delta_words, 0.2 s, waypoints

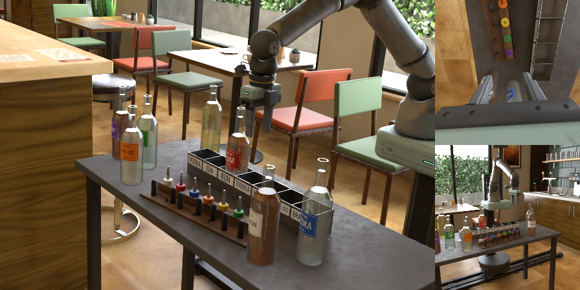R 135 445 1451, 1 100 0, 73 -1 69, 54. Base. Camera 749, 2 32 95, 100 -6 0

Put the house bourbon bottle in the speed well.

R left 2 up 6 near 53 cw 2
